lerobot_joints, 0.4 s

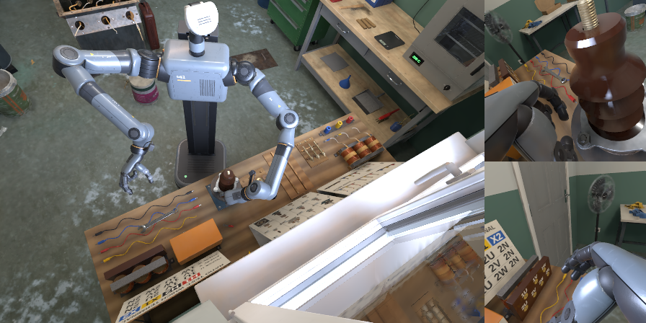R joints 110 82 -112 123 -131 63 -29, 577 -214 325, 55 34 -77, 52 -86 0, 72, tips 17 2 124, 28 91 125, 6 91 124, -13 40 66. L joints 55 58 -73 68 -53 61 108, 558 172 135, -19 -3 -98, -21 98 1, 11, tips 18 -27 108, 26 -66 110, 6 -44 75, -13 -40 66. Torso joints 743. Base. Camera 987 66 1344, -46 13 -88, 4 99 12
{"right_j1.pos": 110.5, "right_j2.pos": 82.3, "right_j3.pos": -111.5, "right_j4.pos": 123.2, "right_j5.pos": -131.5, "right_j6.pos": 63.2, "right_j7.pos": -28.7, "right_grip.pos": 75, "right_thumb_x.pos": 16.5, "right_thumb_y.pos": 2.4, "right_thumb_z.pos": 123.7, "right_index_x.pos": 27.6, "right_index_y.pos": 90.6, "right_index_z.pos": 124.6, "right_middle_x.pos": 5.6, "right_middle_y.pos": 90.7, "right_middle_z.pos": 124.3, "right_ring_x.pos": -13.1, "right_ring_y.pos": 40.3, "right_ring_z.pos": 66.4, "left_j1.pos": 55.3, "left_j2.pos": 57.5, "left_j3.pos": -73.3, "left_j4.pos": 67.7, "left_j5.pos": -53.4, "left_j6.pos": 61.1, "left_j7.pos": 107.9, "left_grip.pos": 12, "left_thumb_x.pos": 17.7, "left_thumb_y.pos": -27.1, "left_thumb_z.pos": 107.8, "left_index_x.pos": 25.7, "left_index_y.pos": -66.2, "left_index_z.pos": 109.6, "left_middle_x.pos": 5.6, "left_middle_y.pos": -43.9, "left_middle_z.pos": 74.8, "left_ring_x.pos": -13.1, "left_ring_y.pos": -40.1, "left_ring_z.pos": 66.4, "t1.pos": 742.9, "forward.pos": 0.0, "left.pos": 0.0, "turn_left.pos": 0.0}

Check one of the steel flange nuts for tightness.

{"right_j1.pos": 110.5, "right_j2.pos": 82.3, "right_j3.pos": -111.5, "right_j4.pos": 123.1, "right_j5.pos": -131.5, "right_j6.pos": 63.2, "right_j7.pos": -28.7, "right_grip.pos": 75, "right_thumb_x.pos": 16.6, "right_thumb_y.pos": 2.7, "right_thumb_z.pos": 123.7, "right_index_x.pos": 27.2, "right_index_y.pos": 90.5, "right_index_z.pos": 124.5, "right_middle_x.pos": 5.6, "right_middle_y.pos": 90.9, "right_middle_z.pos": 124.4, "right_ring_x.pos": -13.3, "right_ring_y.pos": 40.2, "right_ring_z.pos": 66.5, "left_j1.pos": 60.7, "left_j2.pos": 47.7, "left_j3.pos": -75.4, "left_j4.pos": 55.6, "left_j5.pos": -53.7, "left_j6.pos": 73.7, "left_j7.pos": 94.8, "left_grip.pos": 12, "left_thumb_x.pos": 17.6, "left_thumb_y.pos": -27.1, "left_thumb_z.pos": 107.8, "left_index_x.pos": 25.1, "left_index_y.pos": -66.3, "left_index_z.pos": 109.5, "left_middle_x.pos": 5.6, "left_middle_y.pos": -44.0, "left_middle_z.pos": 74.8, "left_ring_x.pos": -13.2, "left_ring_y.pos": -40.1, "left_ring_z.pos": 66.5, "t1.pos": 742.9, "forward.pos": 0.2, "left.pos": 0.0, "turn_left.pos": 0.0}
